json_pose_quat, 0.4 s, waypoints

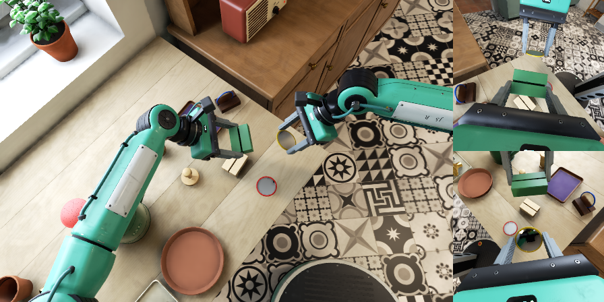R 539 306 140, -16 55 -82, 95 32 3, 59. L 517 439 161, 17 -72 -68, -98 -22 -1, 69. Camera 234 383 816, 36 11 -93, 9 -99 -8
{"right": {"position": [0.539, 0.306, 0.140], "rotation": [0.234, -0.553, -0.778, -0.187], "gripper": 0.059}, "left": {"position": [0.517, 0.439, 0.161], "rotation": [0.248, 0.715, -0.573, 0.315], "gripper": 0.069}}

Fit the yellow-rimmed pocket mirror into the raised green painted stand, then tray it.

{"right": {"position": [0.537, 0.346, 0.192], "rotation": [0.391, -0.520, -0.691, -0.314], "gripper": 0.040}, "left": {"position": [0.518, 0.439, 0.161], "gripper": 0.050}}
